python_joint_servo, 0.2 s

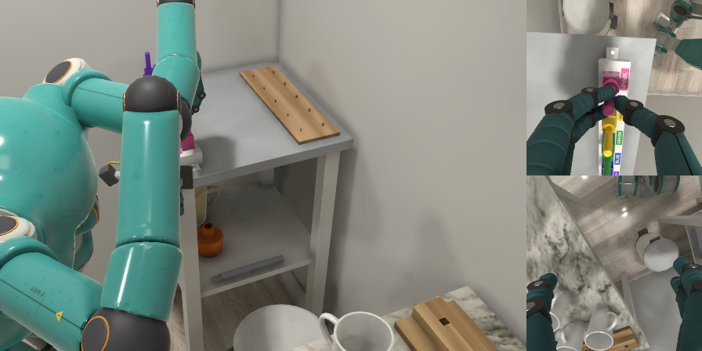R joints 123 75 -37 127 130 -115 4, 331 -184 191, 0 0 -100, 0 100 0, 126, tips 0 -75 146, 12 74 147, -12 74 147. L joints 150 -19 83 141 -126 -102 -72, 303 287 128, 0 -1 -100, -91 -41 1, 0, tips 0 7 145, 12 -7 146, -12 -10 146. Torso joints 311. Base. Camera 467 -889 847, 1 80 -60, 100 0 2
right.servo_j([2.154, 1.301, -0.649, 2.220, 2.271, -2.006, 0.074])
right.gripper.move(0.126)
right.move_thumb(0.000, -0.075, 0.146)
right.move_index(0.012, 0.074, 0.147)
right.move_middle(-0.012, 0.074, 0.147)
left.servo_j([2.620, -0.333, 1.440, 2.453, -2.195, -1.784, -1.254])
left.gripper.move(0.000)
left.move_thumb(0.000, 0.007, 0.145)
left.move_index(0.012, -0.007, 0.146)
left.move_middle(-0.012, -0.010, 0.146)
torso.move(0.311)
base.move(0.000, 0.000, 0.000)

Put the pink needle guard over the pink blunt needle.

left.servo_j([2.613, -0.336, 1.444, 2.460, -2.185, -1.781, -1.256])
left.move_thumb(0.000, 0.003, 0.143)
left.move_index(0.012, -0.005, 0.145)
left.move_middle(-0.012, -0.003, 0.144)
